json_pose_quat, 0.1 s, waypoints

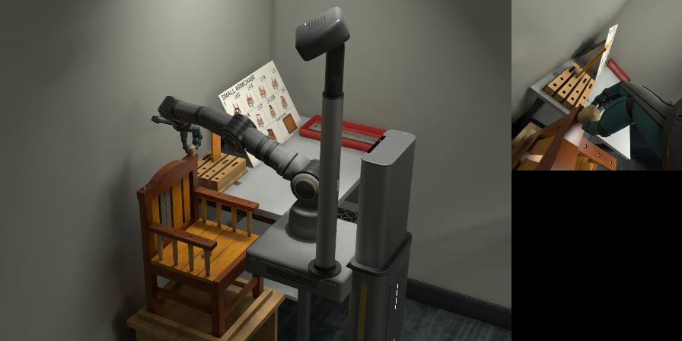R 609 -199 526, 0 -1 -100, -9 -100 1, 26, tips 12 18 104, 18 59 105, 3 56 105. Base. Camera -818 1865 1782, 44 -77 -47, -87 -50 0
{"arm": {"position": [0.609, -0.199, 0.526], "rotation": [0.007, 0.999, -0.046, 0.000], "gripper": 0.026, "thumb": [0.012, 0.018, 0.104], "index": [0.018, 0.059, 0.105], "middle": [0.003, 0.056, 0.105]}, "base": [0.000, 0.000, 0.000]}

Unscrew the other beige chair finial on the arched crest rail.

{"arm": {"position": [0.610, -0.200, 0.526], "rotation": [0.003, 0.975, 0.223, -0.001], "gripper": 0.010, "thumb": [0.013, 0.025, 0.104], "index": [0.018, 0.052, 0.105], "middle": [0.003, 0.055, 0.104]}}
